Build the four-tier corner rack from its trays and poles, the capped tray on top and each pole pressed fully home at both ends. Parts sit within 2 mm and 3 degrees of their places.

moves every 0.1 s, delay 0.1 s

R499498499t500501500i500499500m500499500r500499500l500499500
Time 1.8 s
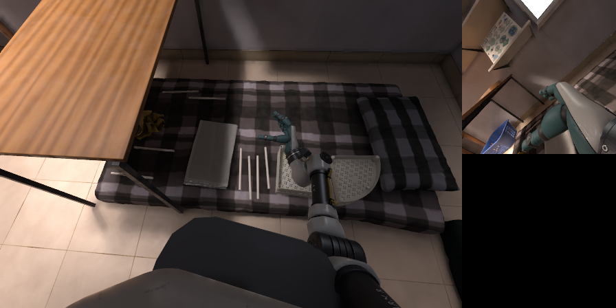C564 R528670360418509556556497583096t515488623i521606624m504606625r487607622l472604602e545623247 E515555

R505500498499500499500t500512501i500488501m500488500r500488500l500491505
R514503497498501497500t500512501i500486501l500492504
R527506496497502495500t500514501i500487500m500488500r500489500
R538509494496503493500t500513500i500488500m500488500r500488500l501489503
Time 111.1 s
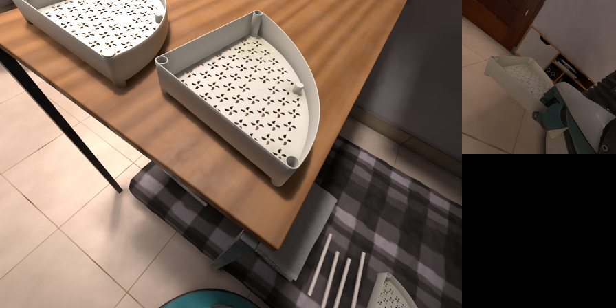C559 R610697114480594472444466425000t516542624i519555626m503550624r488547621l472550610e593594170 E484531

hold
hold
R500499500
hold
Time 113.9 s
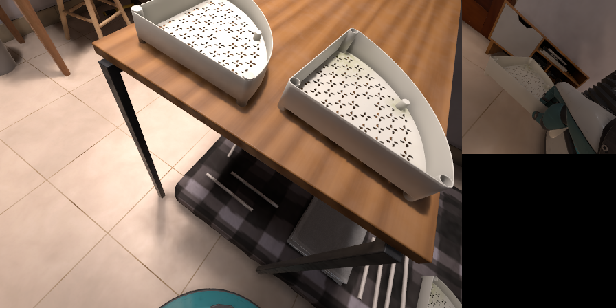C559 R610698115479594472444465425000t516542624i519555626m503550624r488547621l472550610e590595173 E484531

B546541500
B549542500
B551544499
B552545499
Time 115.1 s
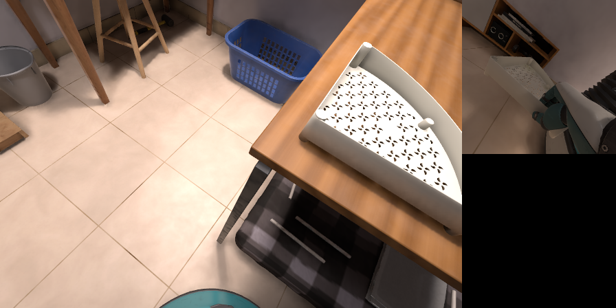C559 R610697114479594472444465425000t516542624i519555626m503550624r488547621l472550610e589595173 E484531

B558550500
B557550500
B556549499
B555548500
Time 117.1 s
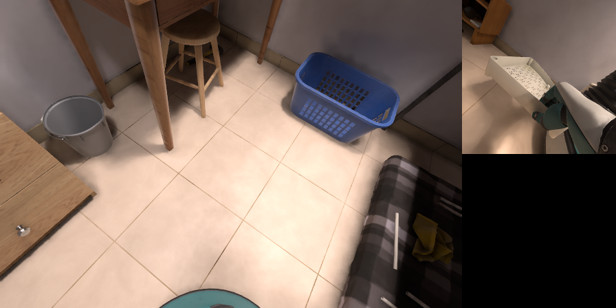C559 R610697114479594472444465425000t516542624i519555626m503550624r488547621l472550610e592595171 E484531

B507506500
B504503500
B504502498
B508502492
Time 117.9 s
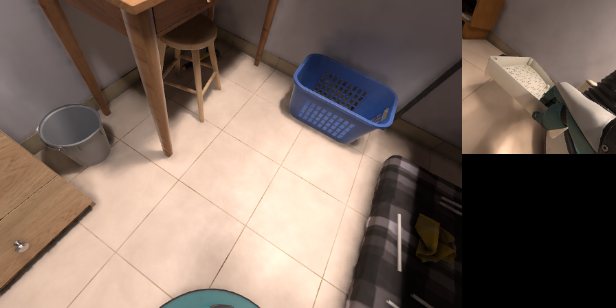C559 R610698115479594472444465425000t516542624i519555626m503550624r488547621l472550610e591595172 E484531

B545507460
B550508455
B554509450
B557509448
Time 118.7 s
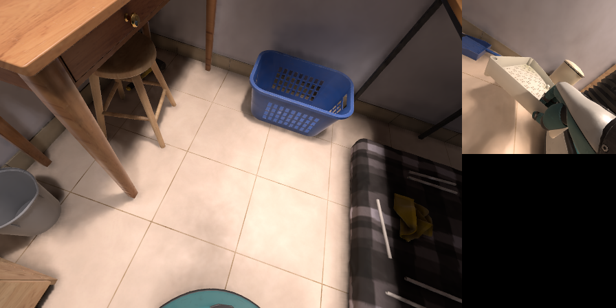C559 R610697114479594472444465425000t516542624i519555626m503550624r488547621l472550610e591595172 E484531

B557508448
B554508451
B549508456
B544507460
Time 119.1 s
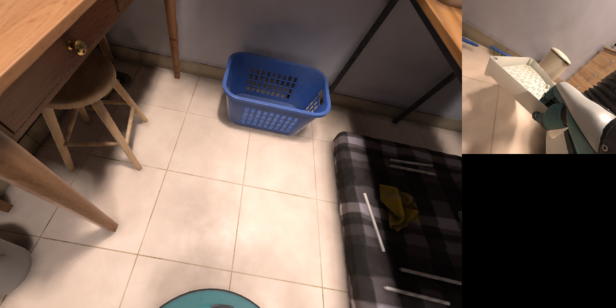C559 R610697114479594472444465425000t516542624i519555626m503550624r488547621l472550610e592595172 E484531

B538506466
B531505472
B524504479
B516503485
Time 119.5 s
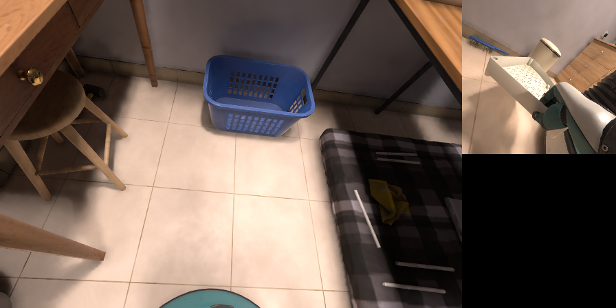C559 R610697114479594472444465425000t516542624i519555626m503550624r488547621l472550610e592595171 E484531

B508502492
B503501497
B504500498
B510499495
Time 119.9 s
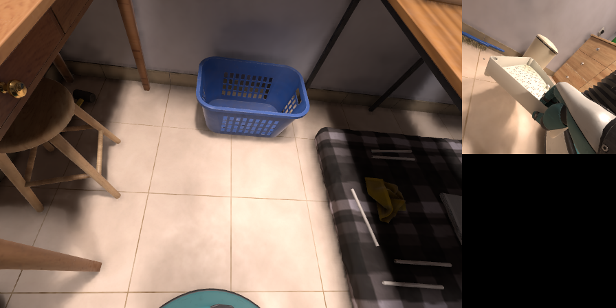C559 R610697115479594472444465425000t516542624i519555626m503550624r488547621l472550610e592595171 E484531

B516498492
B521498489
B525498487
B529498484
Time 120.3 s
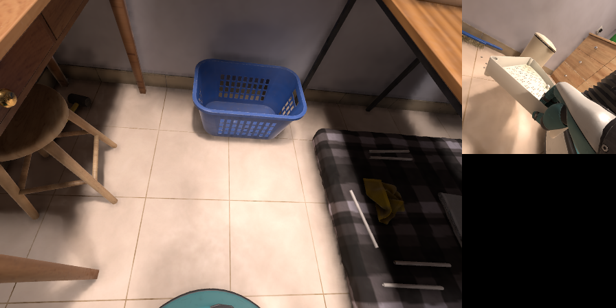C559 R610697115479594472444465425000t516542624i519555626m503550624r488547621l472550610e592595172 E484531

B533497482
B537497480
B542496477
B545496475
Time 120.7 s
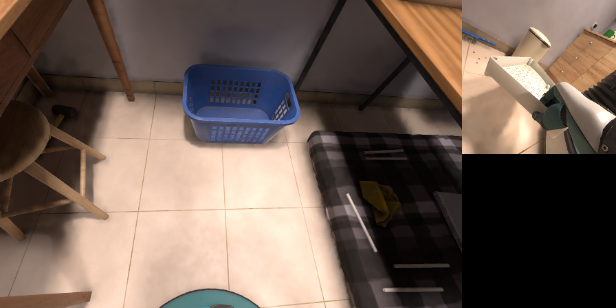C559 R610697115479594472444465425000t516542624i519555626m503550624r488547621l472550610e592595173 E484531

B549495474
B552495472
B554494471
B557494469
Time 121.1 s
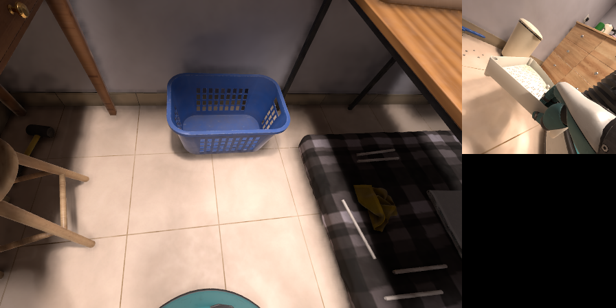C559 R610697115479594472444465425000t516542624i519555626m503550624r488547621l472550610e592595173 E484531

B559494468
B561494467
B562494466
B563493466
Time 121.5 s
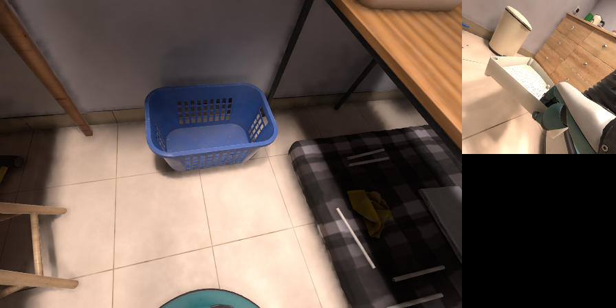C559 R610697114479594472444465425000t516542624i519555626m503550624r488547621l472550610e592595173 E484531

B564493465
B564493465
B564493465
B564494466
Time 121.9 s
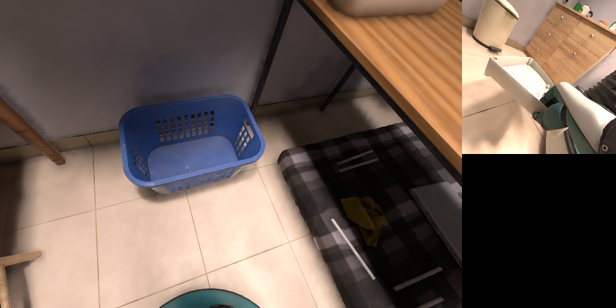C559 R610697114479594472444465425000t516542624i519555626m503550624r488547621l472550610e592595173 E484531

B562494466
B562494466
B560494468
B558494469
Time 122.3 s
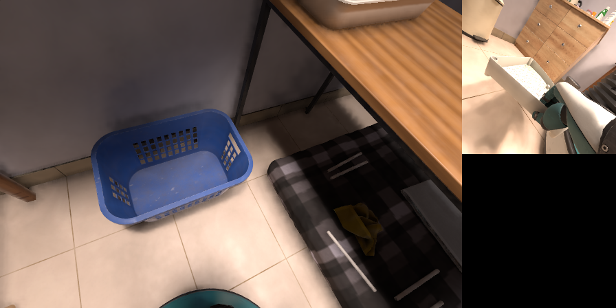C559 R610697114479594472444465425000t516542624i519555626m503550624r488547621l472550610e592595173 E484531

B555494470
B553494471
B549495473
B546496475
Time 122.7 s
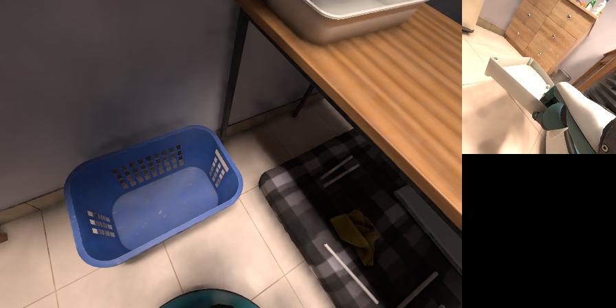C559 R610697114479594472444465425000t516542624i519555626m503550624r488547621l472550610e592595172 E484531

B543496477
B539496479
B535497481
B531498483
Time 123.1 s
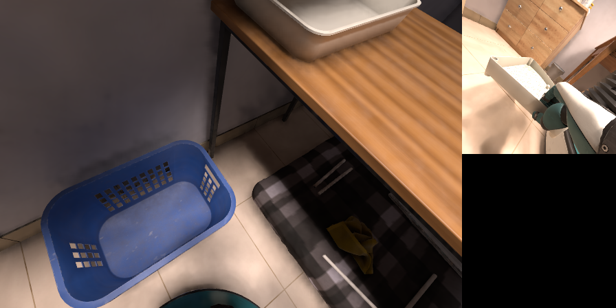C559 R610697114479594472444465425000t516542624i519555626m503550624r488547621l472550610e592595172 E484531

B527498486
B522498488
B517498491
B512499493
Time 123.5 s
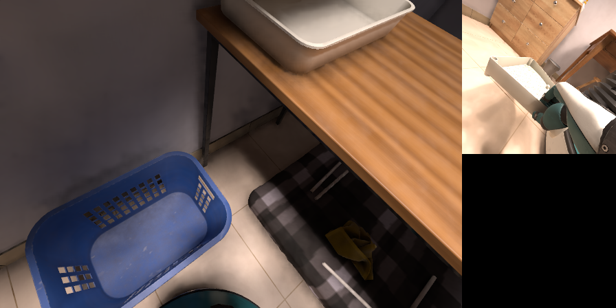C559 R610697114479594472444465425000t516542624i519555626m503550624r488547621l472550610e592595171 E484531

B507500496
hold
hold
hold
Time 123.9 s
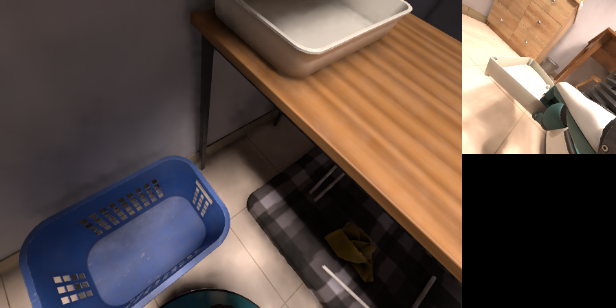C559 R610697114479594472444465425000t516542624i519555626m503550624r488547621l472550610e592595171 E484531

hold
R502499505497498501500
R505501512494495502500
R509504523490492502500
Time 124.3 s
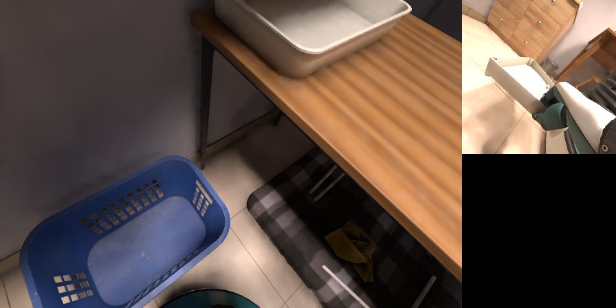C559 R611698116479593470446463425000t516542624i519555626m503550624r488547621l472550610e592597173 E484531

R511505532488489503500
R512506544488487504500
R511506551489486504500
R510507557491486503500
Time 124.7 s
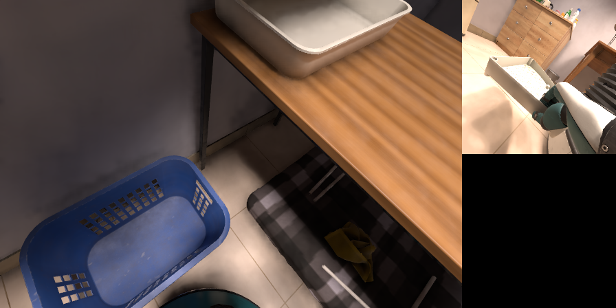C559 R616700129480586453460449424000t516542624i519555626m503550624r488547621l472550610e590606185 E484531

R509506558492487502500
R508504557494487501500
R507503557496488501500
R506501556497488501500
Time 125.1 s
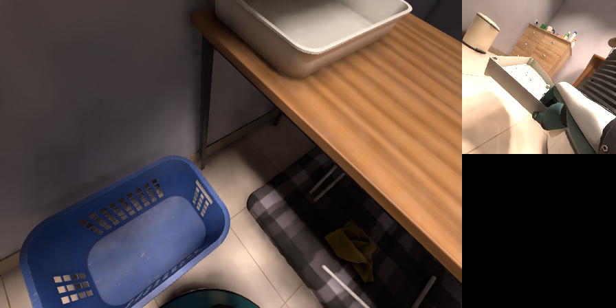C559 R620703152488580442476441423000t516542624i519555626m503550624r488547621l472550610e587613198 E484531

R505500557498488501500
R505499557499489501500
R505497557500489500500
R504496557501489500500
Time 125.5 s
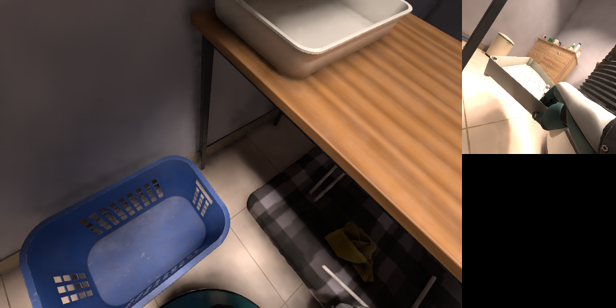C559 R624704176496579439490439421000t516542624i519555626m503550624r488547621l472550610e584616209 E484531

R503495555501490500500
R502493556502490500500
R502492557502490500500
R502490556503489500500
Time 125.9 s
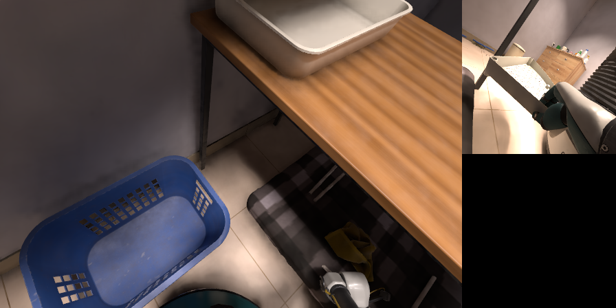C559 R626703199505581441502441419000t516542624i519555626m503550624r488547621l472550610e583617217 E484531

R500489556504490500500
R500487554504490500500
R500487555504490500500
R499486554504490500500
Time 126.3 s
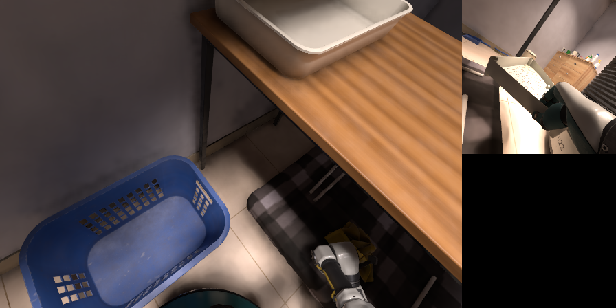C559 R627699223513584447514446417000t516542624i519555626m503550624r488547621l472550610e581617224 E484531

R498484554505489500500
R497482554506489501500
R497481553506489501500
R496480552507489502500
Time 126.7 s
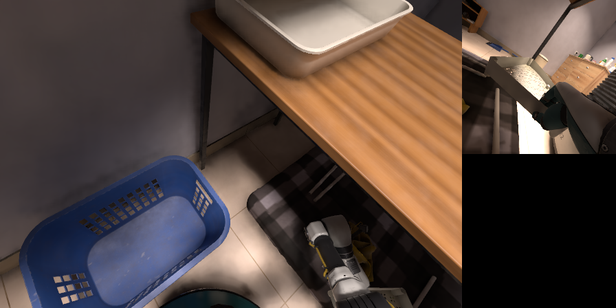C559 R627693246519588457528453416000t516542624i519555626m503550624r488547621l472550610e580616231 E484531

R495479552507488502500
R494478551507486503500
R493477551507485503500
R493478548507484504500
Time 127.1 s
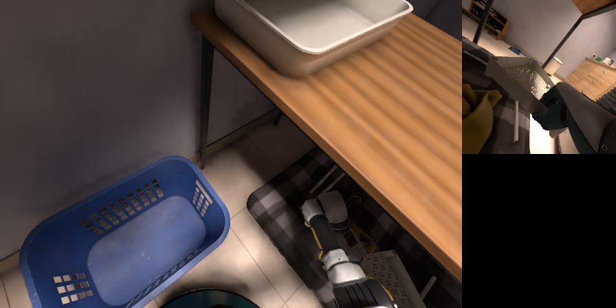C559 R625686268522593470545463419000t516542624i519555626m503550624r488547621l472550610e579616235 E484531

R492478546507484505500
R491480542507483506500
R491482537506482506500
R491485531504481505500
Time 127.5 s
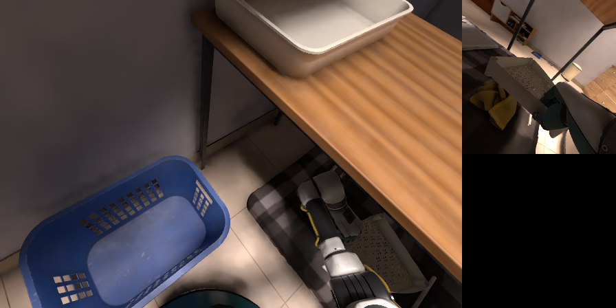C559 R622678288519597484566475429000t516542624i519555626m503550624r488547621l472550610e579615238 E484531

R491487528504482505500
R490489524503482506500
R490491521502481506500
R490494517502481505500
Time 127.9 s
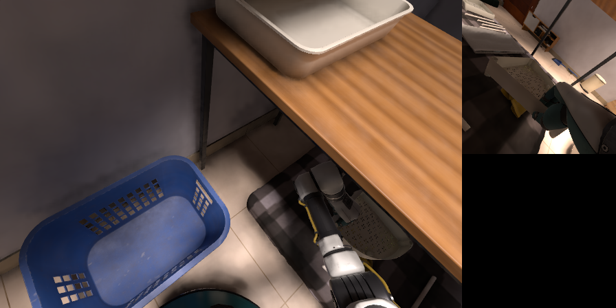C559 R618674300513599493584485448000t516542624i519555626m503550624r488547621l472550610e579616237 E484531

R489496515502481505500
R489497512501481504500
R489498511500481504500
R489500508500481504500
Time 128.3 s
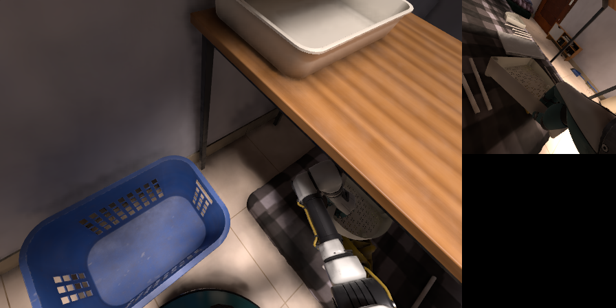C559 R614673306507600498596492472000t516542624i519555626m503550624r488547621l472550610e579616233 E484531

R489501507500481504500
R488503504499481504500
R488504503499481504500
R488505501499480504500
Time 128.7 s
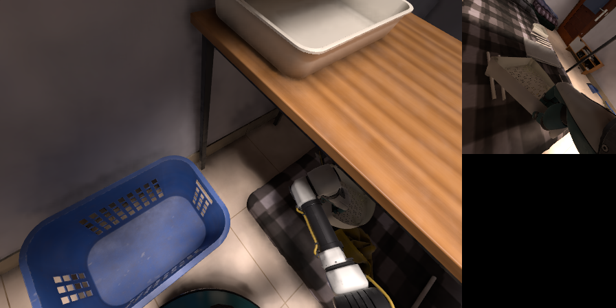C559 R609675309501600498600499499000t516542624i519555626m503550624r488547621l472550610e580617228 E484531

R488505499499481503500
R488505497499482502500
R489505497500483502500
R491504497500486502500
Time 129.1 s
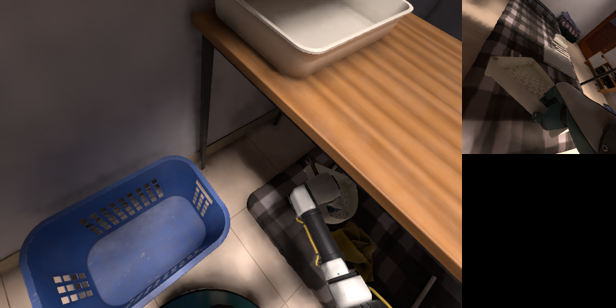C559 R604678309497600495596504526000t516542624i519555626m503550624r488547621l472550610e581617222 E484531

R493502497500491502500
R496500498500495501500
hold
R500498500501500499500
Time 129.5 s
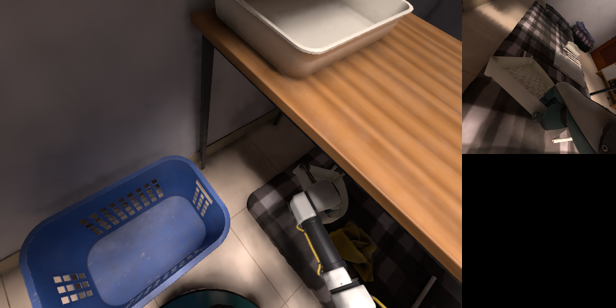C559 R601680308495600494592507538000t516542624i519555626m503550624r488547621l472550610e582617220 E484531

hold
hold
R500507499
R499515500501500500500
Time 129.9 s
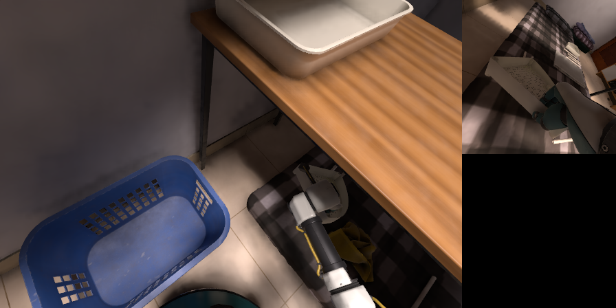C559 R601680308496600495593506537000t516542624i519555626m503550624r488547621l472550610e581618220 E484531

R500517499
R501512499
R503506495
R505501492
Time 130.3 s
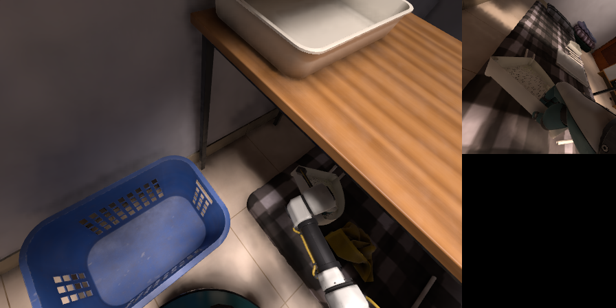C559 R602687308495600495593506537000t516542624i519555626m503550624r488547621l472550610e579619221 E484531

R507497491
R508497490
R508497490
R507498490
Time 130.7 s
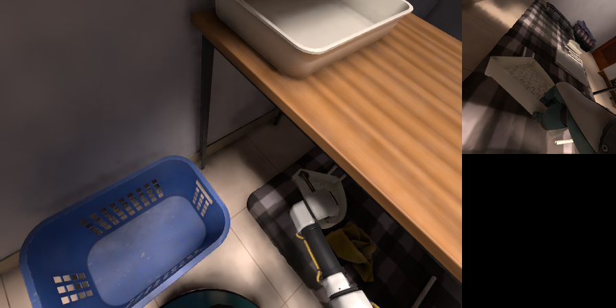C559 R605687304495600495593506537000t516542624i519555626m503550624r488547621l472550610e582617217 E484531

R506498492
R505498493
R504497494
R504497494
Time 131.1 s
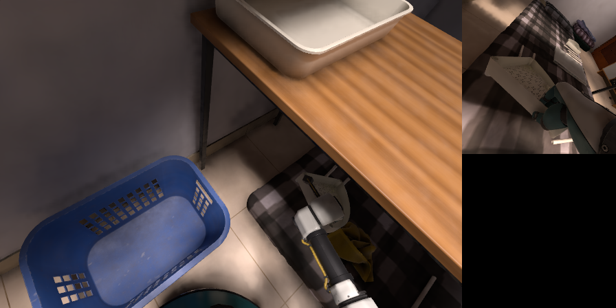C559 R607688301495600495593506537000t516542624i519555626m503550624r488547621l472550610e585616214 E484531

R504497494
R504498494
R504496495
R503493496
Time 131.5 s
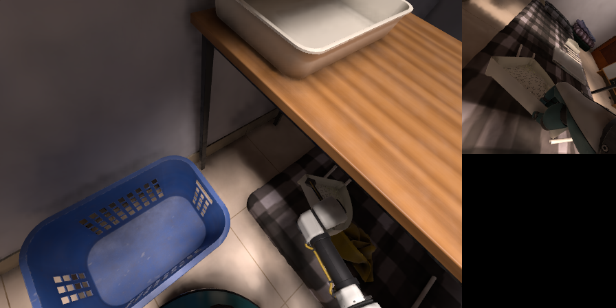C559 R609687299495600495593506537000t516542624i519555626m503550624r488547621l472550610e587614212 E484531

R501485499
R497479500
R490478496
R481482488
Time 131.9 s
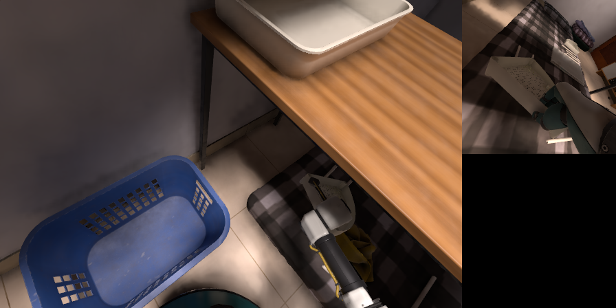C559 R608682298495600496593506537000t516542624i519555626m503550624r488547621l472550610e590612211 E484531

R471489480
R465495473
R462498470
R464498472
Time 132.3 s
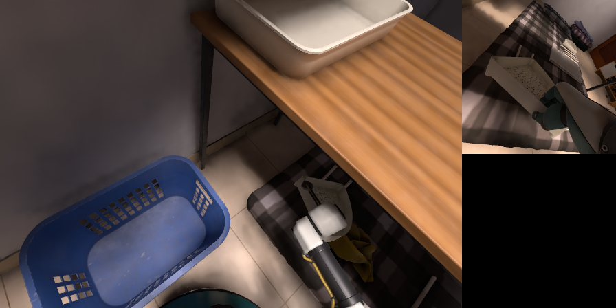C559 R596679289495600495593506537000t516542624i519555626m503550624r488547621l472550610e583615201 E484531

R470498477
R478498483
R488498490
hold
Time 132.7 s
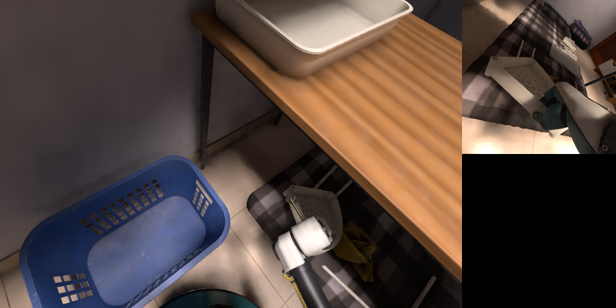C559 R585679281495600495593506537000t516542624i519555626m503550624r488547621l472550610e573618194 E484531

hold
hold
R501490505501501498500
R503481510501502495500
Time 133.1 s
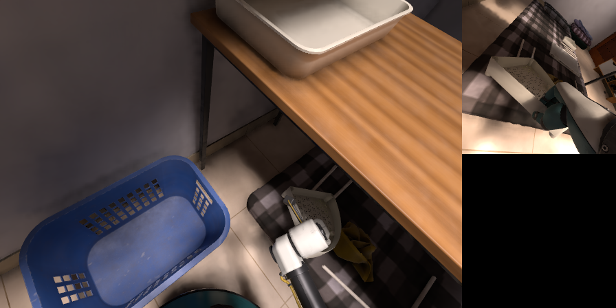C559 R585678281495600495593506537000t516542624i519555626m503550624r488547621l472550610e573618194 E484531

R513476517499501491500
R524479520497500487500
R535489526495498485500
R540501528494496487500
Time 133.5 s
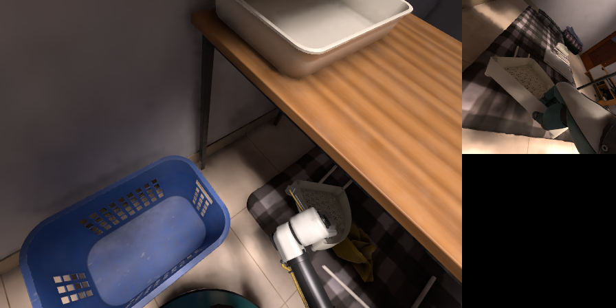C559 R592671288509599493593494536000t516542624i519555626m503550624r488547621l472550610e576619204 E484531

R543509530494495492500
R544512529495495496500
R545514528497496500500
R546514527499498504500
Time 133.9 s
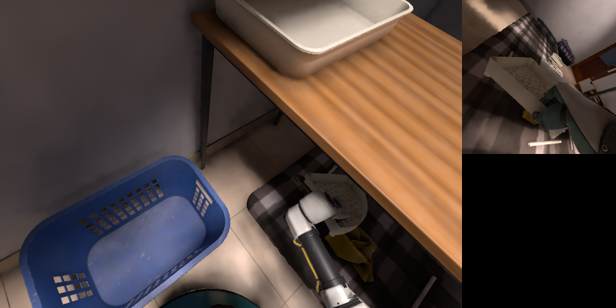C559 R611675300519597484589489543000t516542624i519555626m503550624r488547621l472550610e584616218 E484531

R546511526502500507500
R548508526504502509500
R546503524506503510500
R541498521508504510500
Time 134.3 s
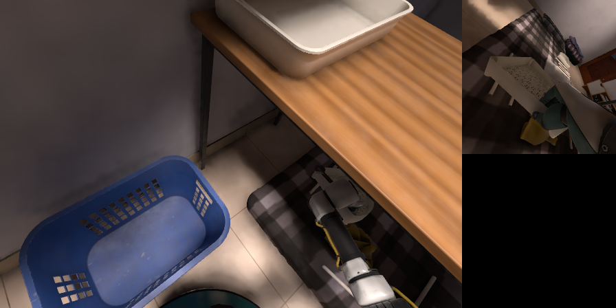C559 R630681311508599486591499542000t516542624i519555626m503550624r488547621l472550610e592610230 E484531

R532494515508504508500
R522494510507504506500
R511495504
R503496501502501501500
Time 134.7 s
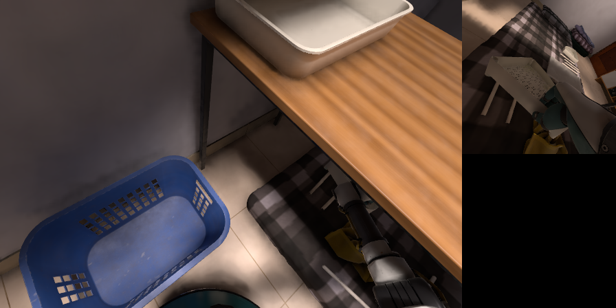C559 R642680317496600495592506538000t516542624i519555626m503550624r488547621l472550610e596605235 E484531

hold
hold
hold
hold
hold
